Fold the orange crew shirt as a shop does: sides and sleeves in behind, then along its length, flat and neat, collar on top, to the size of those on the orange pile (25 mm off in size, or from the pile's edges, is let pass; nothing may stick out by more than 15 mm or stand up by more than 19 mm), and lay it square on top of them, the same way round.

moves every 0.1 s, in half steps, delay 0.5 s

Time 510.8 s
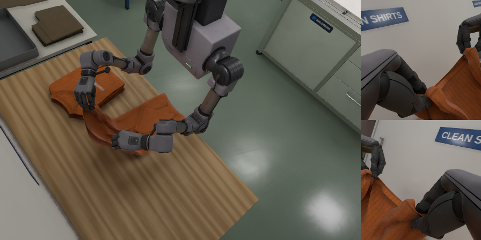C557 R440776432518580443481446418000t515536625i521549625m505548626r489547622l472548609e491791520 L473776394446580525584554508000t515463625i521449626m505449625r489453621l472452609e566791434

B446499500
B439499500
B436499500
B433499500
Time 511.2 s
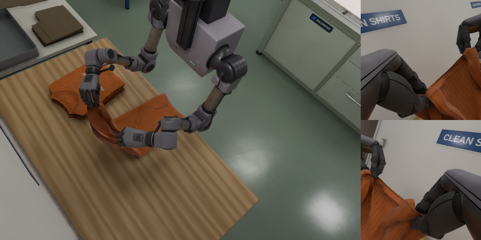C557 R448775439518580443481446418000t515536625i521549625m505548626r489547622l472548609e499791528 L481776402446580525584554508000t515463625i521449626m505449625r489453621l472452609e574791442

R500500500 B434499501
B439499501
B443499500
B448499500
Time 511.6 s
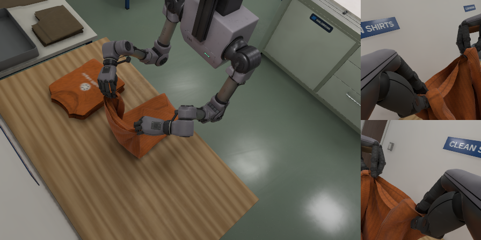C557 R467775456518580443481446418000t515536625i521549625m505548626r489547622l472548609e517791545 L500776419446580525584554508000t515463625i521449626m505449625r489453621l472452609e593791459

B457500500
B467500500
B478500500
B489500500
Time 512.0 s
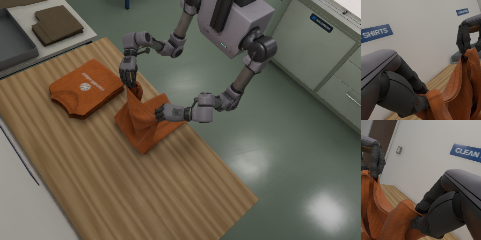C557 R485775473518580443481446418000t515536625i521549625m505548626r489547622l472548609e533791559 L519776435446580524584554508000t515463625i521449626m505449625r489453621l472452609e608791473

hold
hold
hold
hold
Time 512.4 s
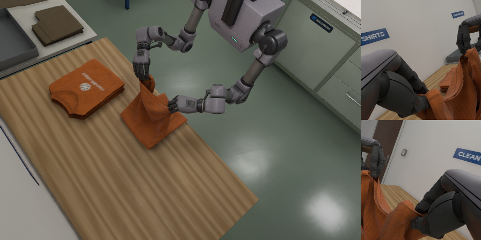C557 R499776485518580443481446418000t515536625i521549625m505548626r489547622l472548609e549791574 L533776448446580524584554508000t515463625i521449626m505449625r489453621l472452609e625791488

hold
hold
hold
hold
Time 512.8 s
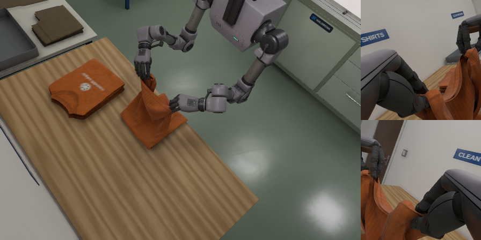C557 R499775485518580443481446418000t515536625i521549625m505548626r489547622l472548609e550791574 L533776448446580524584554508000t515463625i521449626m505449625r489453621l472452609e625791488

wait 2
R502502500498500502500 L502502500498500502500
R508508506490504508500 L508508506492496510500
R518514510482508516500 L516516512486492518500
R524520514480510520500 L522520516484492524500
R524522514480508518500 L522522514484492524500
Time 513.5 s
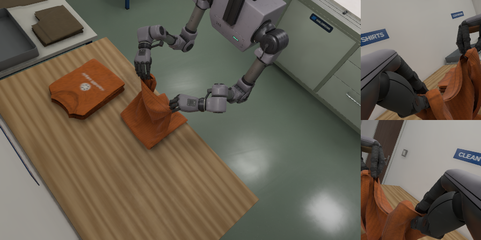C557 R500775486518580443481446418000t515536625i521549625m505548626r489547622l472548609e550791574 L533776448446580525584554508000t515463625i521449626m505449625r489453621l472452609e625791488

R524528520484506512500 L526526518488494516500
R530536528490504506500 L530536528494498510500
R538544534492502504500 L536546534498498508500
R540550534492502504500 L538550532498498508500
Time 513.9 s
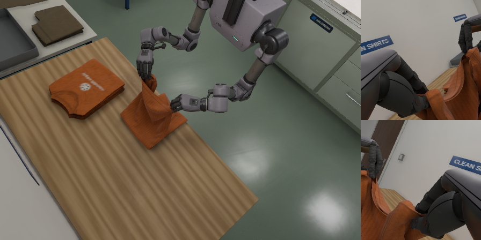C557 R502777487509576436483438424000t515536625i521549625m505548626r489547622l472548609e556793577 L535778450438576517578562507000t515463625i521449626m505449625r489453621l472452609e630793493

R536554534492502504500 L538552534498498508500
R534554532494502502500 L536554532498498508500
R530552528494502502500 L530554526498498508500
R528552524494500504500 L526552522498500508500
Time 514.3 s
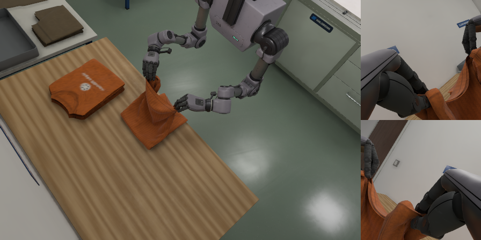C557 R509785492500569427485428432000t515536625i521549625m505548626r489547622l472548609e572792590 L542786455428569509570571505000t515463625i521449626m505449625r489453621l472452609e647793505

R522546520494500504500 L522548520498500506500
R518542518494502502500 L520542516498498506500
R516538514 L516536514
R512532510496500500500 L512532510500500504500
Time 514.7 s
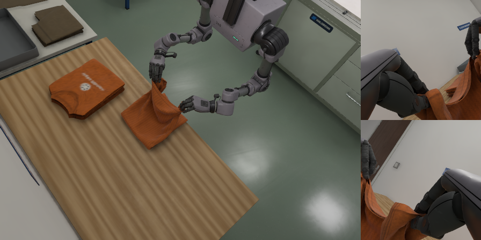C557 R516797499497565424486424436000t515536625i521549625m505548626r489547622l472548609e580789603 L549797462424565506565576505000t515463625i521449626m505449625r489453621l472452609e661789512

R506518506 L506518506
L502506502
R500500500
hold
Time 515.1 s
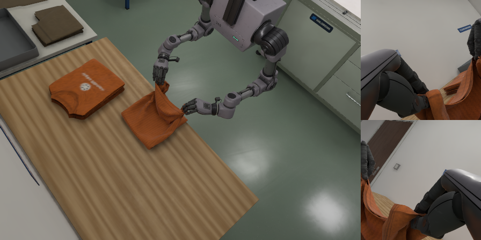C557 R521806503495562422487422439000t515536625i521549625m505548626r489547622l472548609e582786611 L554806465422562504562578504000t515463625i521449626m505449625r489453621l472452609e669787512

hold
hold
L498500502
R500500500500500502500
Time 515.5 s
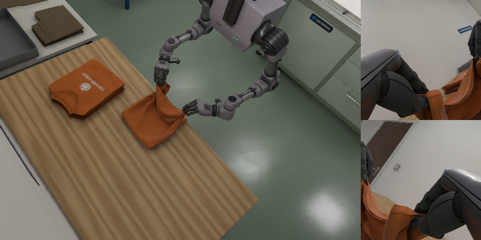C557 R521808504495561421487421440000t515536625i521549625m505548626r489547622l472548609e581786613 L555809466421561505561579504000t515463625i521449626m505449625r489453621l472452609e670786512

hold
hold
R498500504 L504500496
R494502508 L508502494
R492502510 L510502492
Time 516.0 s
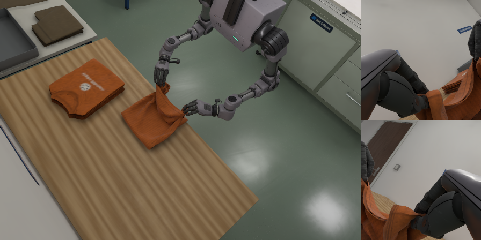C557 R521808503495561421487421440000t515536625i521549625m505548626r489547622l472548609e581786612 L554809466421561505561579504000t515463625i521449626m505449625r489453621l472452609e670786512

R492502512 L510502490
R492504512 L512504490
R492504514 L512504490
R494502512 L510502492
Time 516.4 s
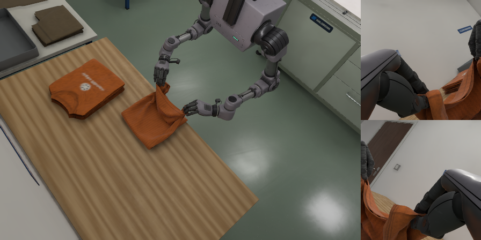C557 R521808504495561421488421440000t515536625i521549625m505548626r489547622l472548609e581786613 L555809466421561505561579504000t515463625i521449626m505449625r489453621l472452609e670786511

R494504510498500500500 L508502494498500502500
R500512508 L508510500
R506520506498502500500 L508520504498500502500
R510526508496502502500 L510528508500498504500
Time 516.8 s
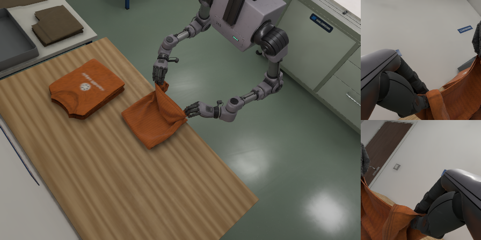C557 R519809507495561421488421440000t515536625i521549625m505548626r489547622l472548609e577785617 L557810464421561505561579504000t515463625i521449626m505449625r489453621l472452609e674785507

R510530510 L510530508500498504500
R508528510498500502500 L510528508
R508522508496500502500 L508524506498500502500
R506514504498500500500 L506514504
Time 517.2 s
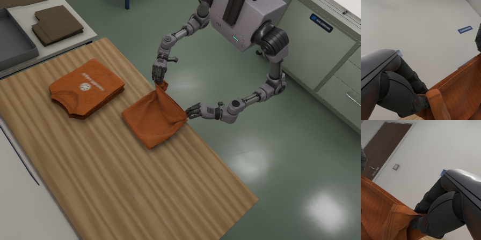C557 R519812509494560420488420441000t515536625i521549625m505548626r489547622l472548609e574784621 L559812463420560504560580503000t515463625i521449626m505449625r489453621l472452609e677784504

hold
L500500500
hold
hold
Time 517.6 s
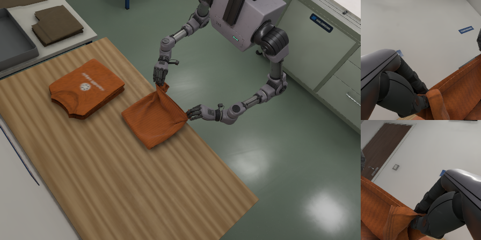C557 R521817511493558419489418443000t515536625i521549625m505548626r489547622l472548609e574783622 L561818465419558502558581503000t515463625i521449626m505449625r489453621l472452609e678783503

hold
R490476490502498498500 L490476492502502498500
R480452482506498498500 L478452484502502494500
R474442476508498498500 L472442478502502492500
R476444478508500498500 L474444480502502492500
R476444478508500498500 L476442480502500492500
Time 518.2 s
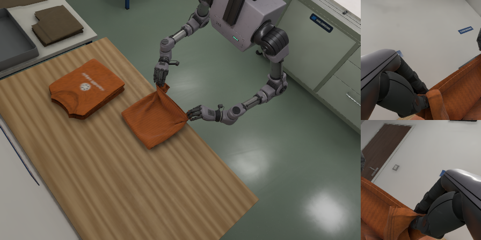C557 R521818511493558419488419443000t515536625i521549625m505548626r489547622l472548609e574783622 L562818465419558503558581503000t515463625i521449626m505449625r489453621l472452609e678783503

R478444478508498496500 L476444480502500492500
R476444478506498496500 L474444480502502494500
R474444476506500498500 L474444478502502492500
R468446468508500498500 L466446472502500492500
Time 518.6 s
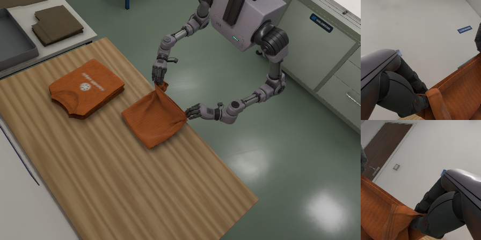C557 R517808507495561421488421439000t515536625i521549625m505548626r489547622l472548609e574785618 L557809462421561505562579503000t515463625i521449626m505449625r489453621l472452609e674785504

R460450462508500496500 L458448465502500492500
R451448457508500496500 L451448459502500492500
R453450457508500496500 L451450459502500492500
R455450459508500496500 L454450463502500490500
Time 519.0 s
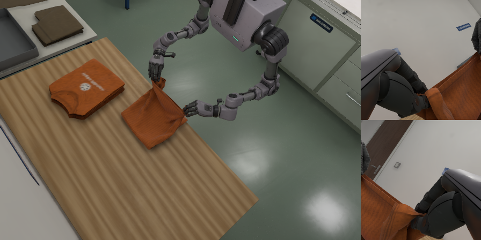C557 R512797503498566425487425435000t515536625i521549625m505548626r489547622l472548609e572789609 L552797457425566507566575503000t515463625i521449626m505449625r489453621l472452609e665789503

R453452459510500498500 L454450461502500490500
R451458457510500498500 L449458459502500492500
R449468455508500496500 L447468457502500492500
R449472455508500496500 L447472457502498490500
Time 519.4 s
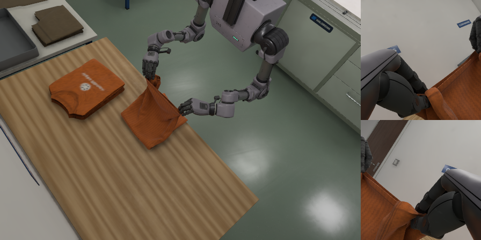C557 R503785494500570429485430431000t515536625i521549625m505548626r489547622l472548609e563792593 L543786449429570509571571505000t515463625i521449626m505449625r489453621l472452609e648793496

R447472455508500498500 L447472455502498490500
R447472455508500498500 L447472455502500492500
R451474457510502498500 L449474457502500492500
R458484463508502498500 L458482465500498492500
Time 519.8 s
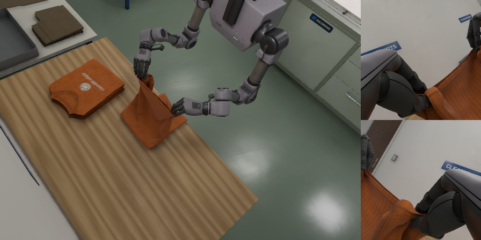C557 R494777486502574433484434426000t515536625i521549625m505548626r489547622l472548609e553792580 L534777442434574510575566505000t515463625i521449626m505449626r489453621l472452609e634792488

R464494466506502500500 L464492468500498494500
R462498468506502500500 L462498468500498494500
R458496463508502498500 L456498463500498492500
R451496459508502498500m500488493 L451494459500498492500
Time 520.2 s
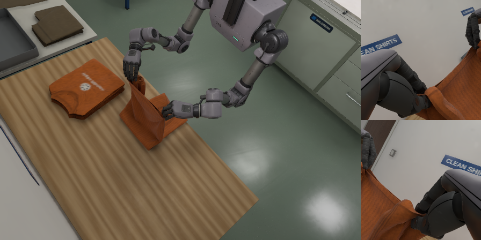C557 R482770475504579439482440422000t515536625i521549625m505548626r489547622l472548609e538786562 L521770431440579512580560507000t515463625i521449626m505449626r489453621l472452609e614786476

R453496459508502500500 L453496459500498492500
R460498464506502500500 L462498464500498494500
R468498470506502500500 L468498470500498494500
R482498484 L482498484
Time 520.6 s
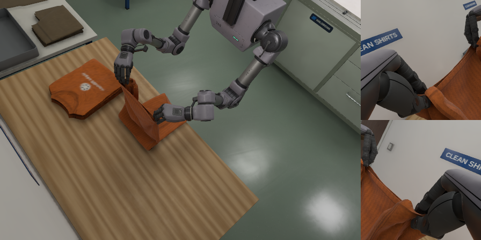C557 R473769467505582443480445419000t515536625i521549625m505548626r489547622l472548609e531781553 L512769423444582511583555508000t515463625i521449626m505449626r489453621l472452609e604781470

L494498496
hold
hold
hold
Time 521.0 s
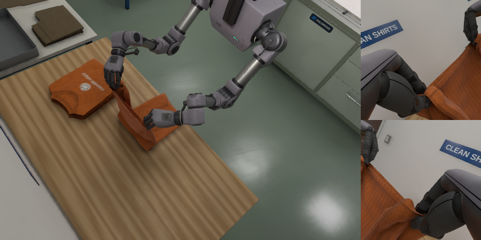C557 R463769459505585448479450416000t515536625i521549625m505548626r489547622l472548609e524773545 L503768415449585512586551509000t515463625i521449626m505449626r489453621l472452609e596773464

hold
hold
hold
hold
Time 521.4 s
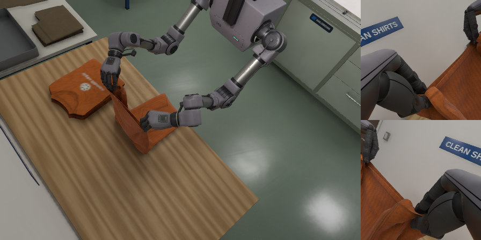C557 R462768458505586448479450416000t515536625i521549625m505548626r489547622l472548609e524773545 L501768414450586511586550509000t515463625i521449626m505449626r489453621l472452609e595772463

hold
hold
hold
hold
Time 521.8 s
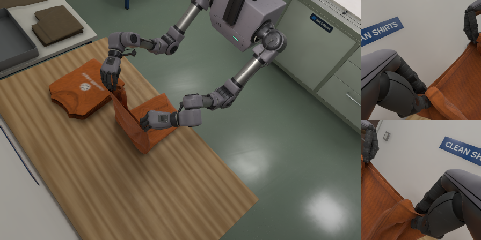C557 R462768458505585448479450416000t515536625i521549625m505548626r489547622l472548609e524773545 L501768414449586511586550510000t515463625i521449626m505449626r489453621l472452609e595772463

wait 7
R516504514496498500500 L516504514500500504500
R532506530494498500500 L534508528500502506500
R540512538494498500500 L542512535500502506500
R540510534492498502500 L540508534498502508500
R538506532492498502500 L538508532498502508500
